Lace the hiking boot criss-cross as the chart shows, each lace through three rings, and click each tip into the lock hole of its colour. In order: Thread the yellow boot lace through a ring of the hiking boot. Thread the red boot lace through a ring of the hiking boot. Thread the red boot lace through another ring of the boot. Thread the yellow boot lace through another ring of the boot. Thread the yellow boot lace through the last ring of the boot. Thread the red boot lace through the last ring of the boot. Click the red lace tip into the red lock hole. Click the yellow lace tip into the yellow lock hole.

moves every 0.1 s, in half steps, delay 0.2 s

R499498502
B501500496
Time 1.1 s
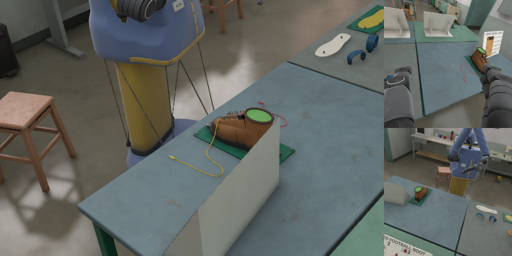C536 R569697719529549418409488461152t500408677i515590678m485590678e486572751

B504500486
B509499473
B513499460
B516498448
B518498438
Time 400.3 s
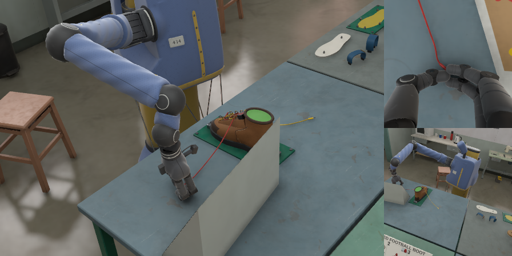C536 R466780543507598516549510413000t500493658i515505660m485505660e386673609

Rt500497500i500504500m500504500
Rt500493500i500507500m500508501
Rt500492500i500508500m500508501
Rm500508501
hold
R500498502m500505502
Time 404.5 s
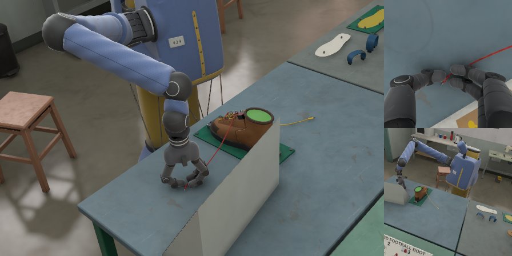C536 R470781552502600505597497523007t500485658i515514660m485514660e384666613

Ri500495500
Rt500504500i500495500m500495500
Rt500504500i500496500m500495500
R500498502t500501499i500499499m500498499
Rt500507495i500493496m500494496
R500498502t500513491i500488493m500489493
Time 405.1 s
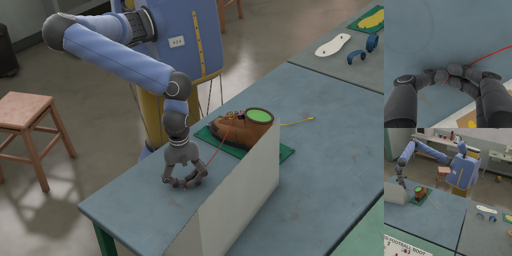C536 R470781552502600505597497523000t500490658i515508660m485508660e384666613

R500498502t500515490i500488493m500488493
Rt500511493i500492496m500490495
Rt500508495i500495497m500491496
R500498502t500506497i500497499m500493498
Rt500503499i500499500m500495499
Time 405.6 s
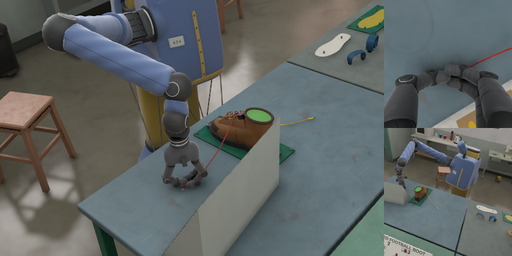C536 R470781552502600505597497523000t500493656i515503657m485507659e384666613

Rt500501500i500500501m500497500
Rt500501500i500501501m500498500
hold
hold
hold
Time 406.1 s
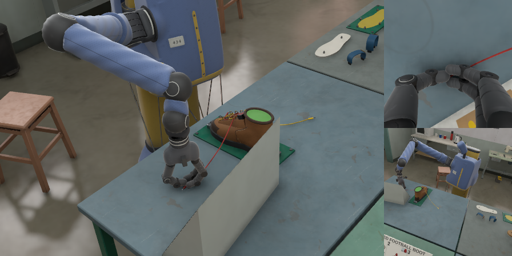C536 R470781552502600505597497523000t500492657i515505659m485507659e384666613

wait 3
R500494502
R501488504
R501480504i500499500
R501472504
R500462502
R500458502
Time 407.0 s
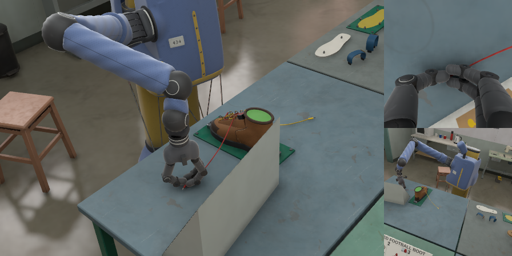C536 R470779552502600505597497523000t500492658i515505659m485507660e384664613

R501472504
R501490504
hold
hold
R514452523506496492500e494488508
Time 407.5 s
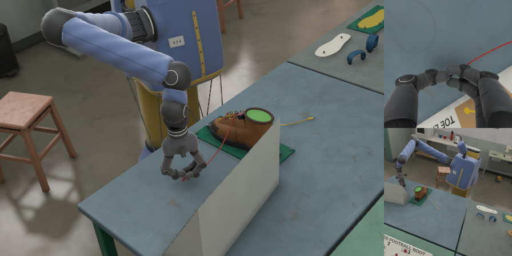C536 R470772552502600505597497523000t500492658i515505659m485507660e384662615

R525408543515492484500e486474518
R529388552518492481500e486472520
R532392554520490481500e489480515
R535400559525488475500e483494508
R541410564531486468500e472508505
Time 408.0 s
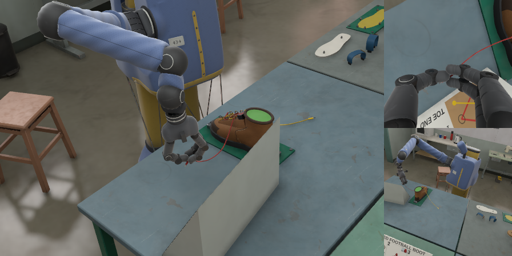C536 R475754560512598515595484527000t500492658i515505659m485507660e380656619

R547428573537484458500e461534493
R557444581539480451500
R568462582538482452500
R577476580533488457500
R580486575527490460500e459612467
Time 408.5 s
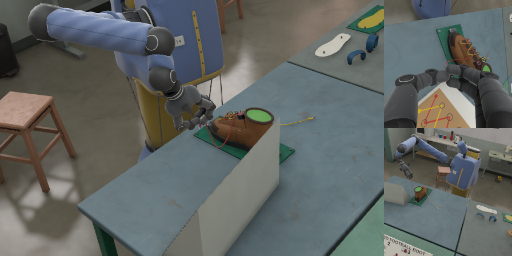C536 R488735580539580546578445530000t500492658i515505659m485507660e370666617

R574490568524492463500e463598476
R564494558521494468500e472592478
R551498547518496473500
R538508528512498483500
R526518512506500490500
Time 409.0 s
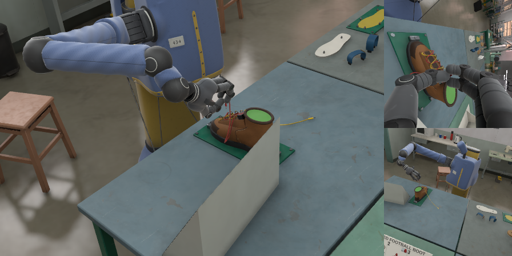C536 R508732598554554564556420521000t500492658i515505659m485507660e363689610

R520526507
R517526504
R511516503
hold
hold
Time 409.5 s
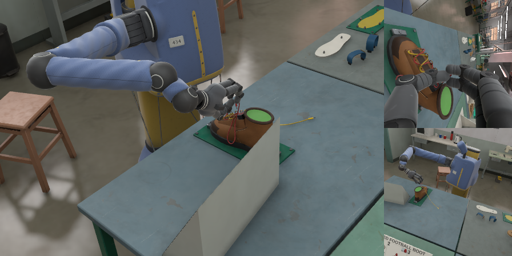C536 R514737601557549567551416518000t500492658i515505659m485507660e365696607

R500498502
hold
hold
hold
hold
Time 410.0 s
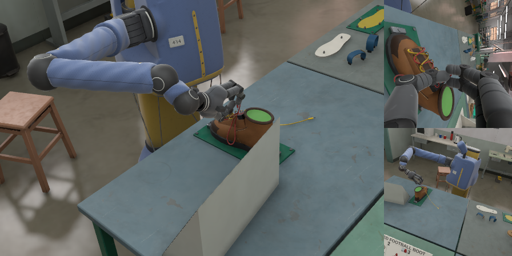C536 R514738601557548567551416518000t500492658i515505659m485507660e365696607

R500500502
R502504501502500500500
R504506501
R504506499
hold
hold
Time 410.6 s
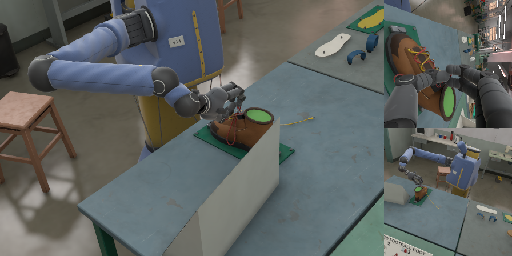C536 R515739600557547567551415517000t500492658i515505659m485507660e365698607

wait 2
R503498503
hold
R505500503
R505500503
R505500503
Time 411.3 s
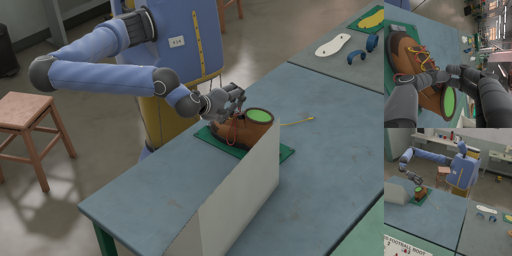C536 R515740600557548567551415517000t500492658i515505659m485507660e366698607

R503500503
R503500503
R505500503
R505500503
R505500503
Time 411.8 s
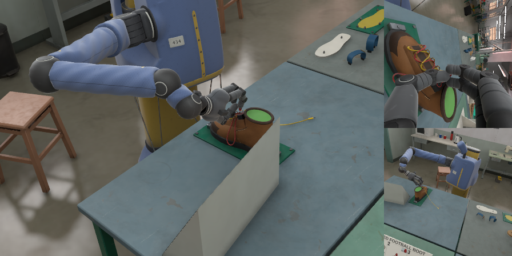C536 R516741600557548567551415517000t500492658i515505659m485507660e367698606

R505500503
R505500503
R505500503
R505500503
R499496502
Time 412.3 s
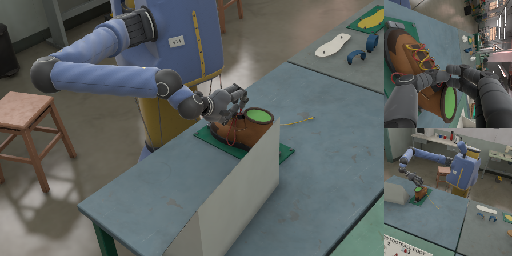C536 R517741600557548567551415517000t500492658i515505659m485507660e367698606

hold
hold
hold
hold
hold
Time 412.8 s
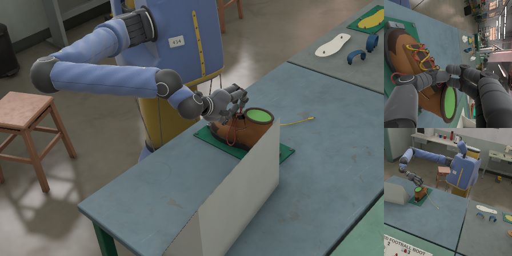C536 R517741600557548567551415517000t500492658i515505659m485507660e367698606

R501498504
R503500503500500502500
R505500503
R500496502500500500500
hold
hold
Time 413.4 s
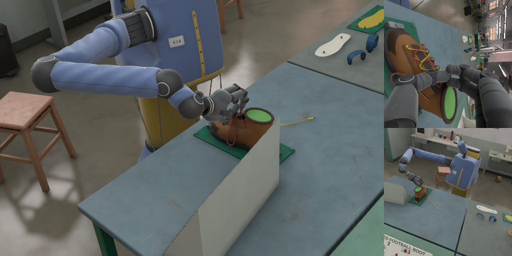C536 R518741600557548567551416517000t500492658i515505659m485507660e368698606

R501498504
hold
hold
hold
R502498501
